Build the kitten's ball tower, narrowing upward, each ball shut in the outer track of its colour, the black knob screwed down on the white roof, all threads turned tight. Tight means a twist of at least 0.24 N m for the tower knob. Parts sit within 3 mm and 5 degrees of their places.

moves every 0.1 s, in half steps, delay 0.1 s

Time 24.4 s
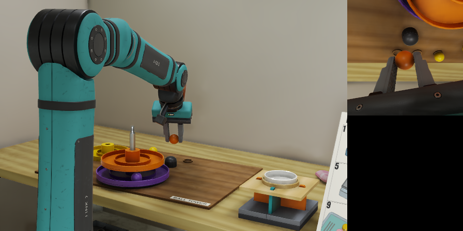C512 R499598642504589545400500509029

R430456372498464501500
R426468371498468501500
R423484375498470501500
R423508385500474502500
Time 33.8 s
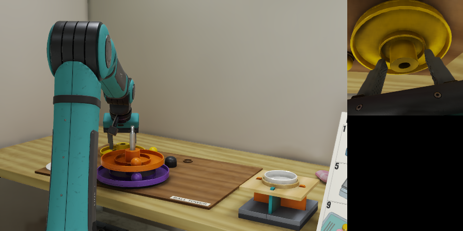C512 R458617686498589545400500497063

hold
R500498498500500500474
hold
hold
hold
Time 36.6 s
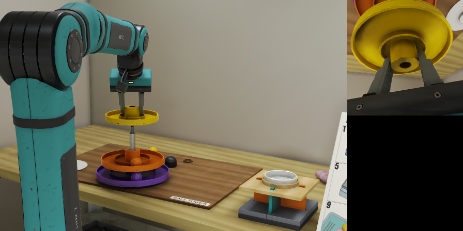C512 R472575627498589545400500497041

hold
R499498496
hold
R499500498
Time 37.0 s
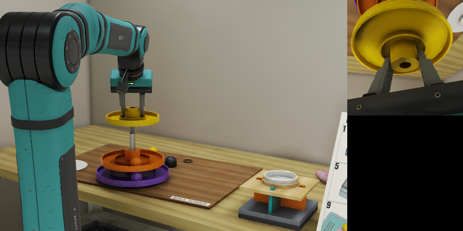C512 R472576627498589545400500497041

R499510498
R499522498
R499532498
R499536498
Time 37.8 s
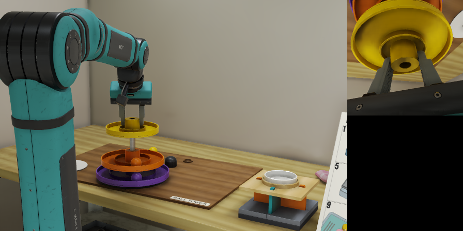C512 R472585627498589545400500497041

R500556498
R499550498
R499540496
R499530496
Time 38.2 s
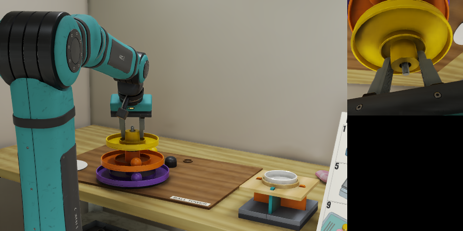C512 R472594627498589545400500497041

hold
R500508498
hold
hold
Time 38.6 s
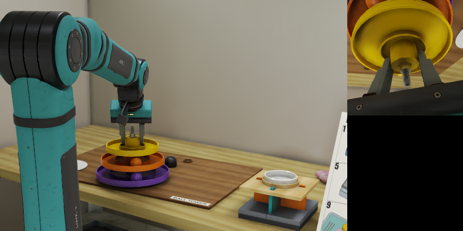C512 R472597627498589545400500497041

hold
R499498498500500500518
hold
hold
hold
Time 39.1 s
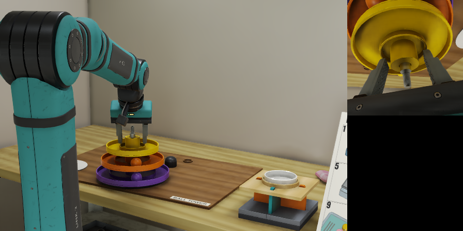C512 R472597627498589545400500497059

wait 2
R501480494
R501464496502502500500
R504448509502506500500
R507444530502512500500
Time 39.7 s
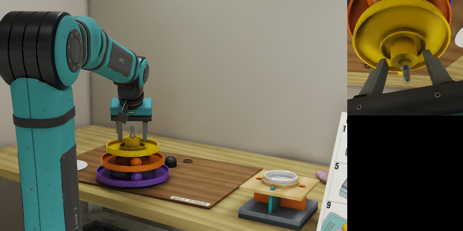C512 R472593627499589546400499498059

R513454565500520500500
R519468595500526500486
R521490618500534498500
R522506631500538498500
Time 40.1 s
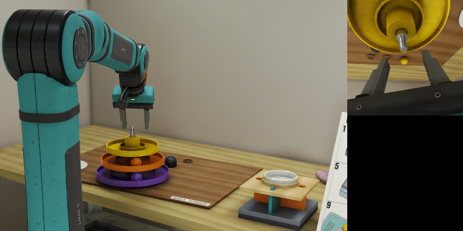C512 R475587639504589545401499510045

R522520633502542499500
R522530633502544499500
R523540629502542499500
R522550624502540499500
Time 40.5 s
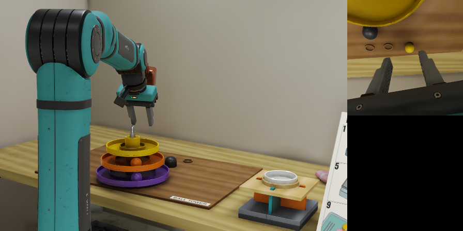C512 R478591660515589543405500533045

R521560610502534499500
R519564593502528500500
R515560565
R510550544502510500500
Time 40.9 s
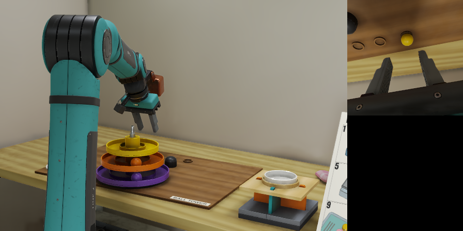C512 R481601676522589541412500548045

R508532520
hold
hold
hold
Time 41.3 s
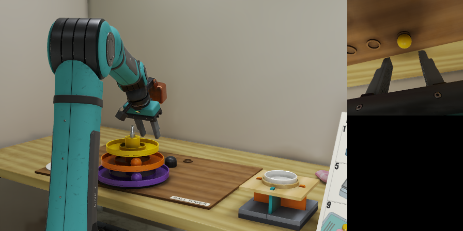C512 R482606679522589541413499549045

R499498498
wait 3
R501510502
R504526507
R507546514
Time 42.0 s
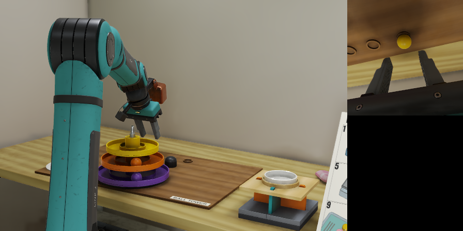C512 R482606679522589541413499549045

R508556516
R508554516
R509550514
R507540512
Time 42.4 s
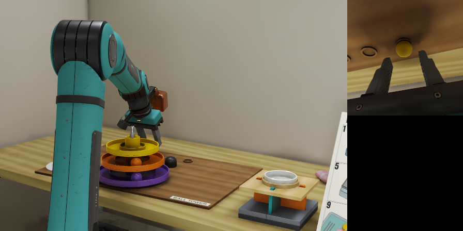C512 R483615682522589541413499549045

R506530510
R503518505
hold
hold
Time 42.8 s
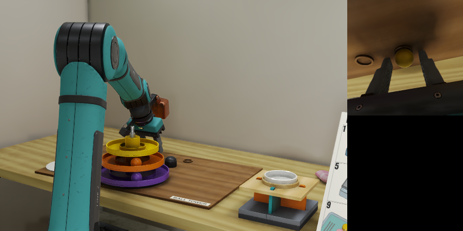C512 R484620684522589541413499549045

R500498498
hold
hold
R500496498500500500482
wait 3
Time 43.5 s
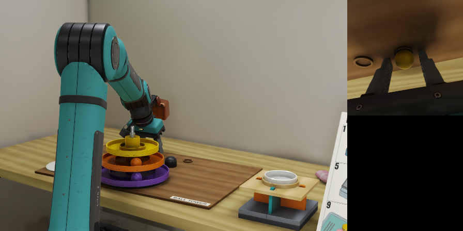C512 R484620684522589541413499549045

hold
hold
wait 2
R499478496
R500456492
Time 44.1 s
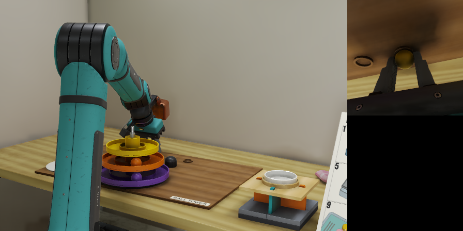C512 R485620684522589540413500549029

R499422477500496498500
R501398461500492500500
R501382436500486500500
R501376416500484500500
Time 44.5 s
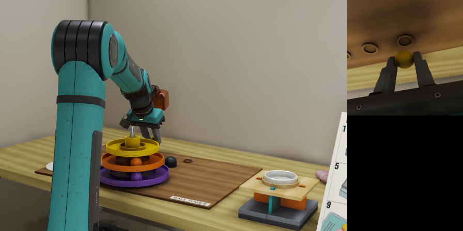C512 R485607679521589541411500546029

R500384397500480500500
R499394383498478500500
R498406372498476500500
R498416364498474500500
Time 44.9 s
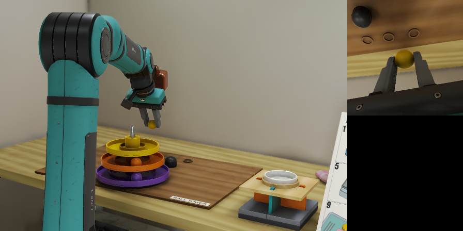C512 R485591663517589543407500536029

R495426357498474501500
R492436354498474501500
R487448349498474501500
R481462347498476500500
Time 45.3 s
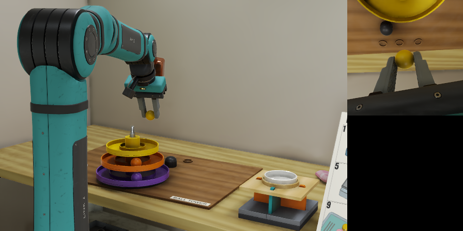C512 R484580641510589544403500523029

R469482347498476500500
R457504352498480500500
R448532373498482501500
R444556400498486501500
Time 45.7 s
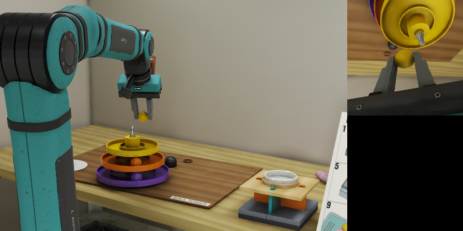C512 R478579618505589545401501511029

R452564435
R463560465
R477540484
hold
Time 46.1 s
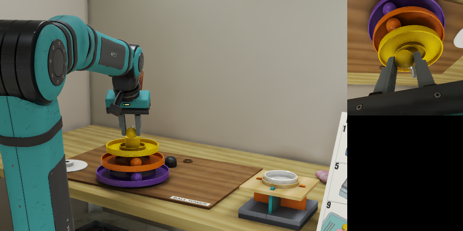C512 R472589610503590544400500507029

hold
hold
hold
R499512506
R499524512
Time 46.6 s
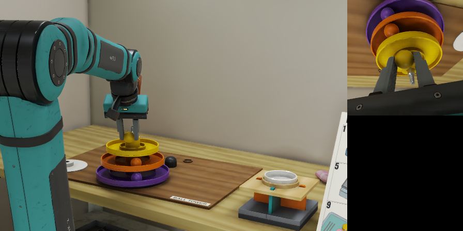C512 R471590610503590544400500507029

R499536514
R497538512
R499534506
R498526501
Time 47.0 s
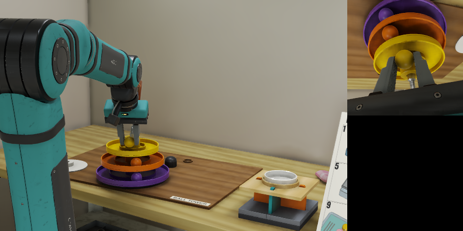C512 R471595613503590544400500507029

R499516498
R499508498
hold
hold
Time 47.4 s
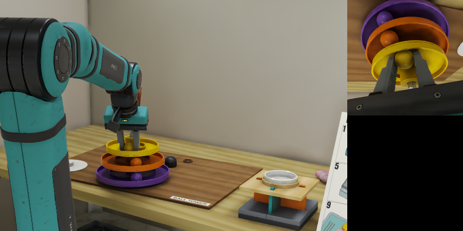C512 R471598613503590544400500507029

hold
R500498498500500500512
hold
hold
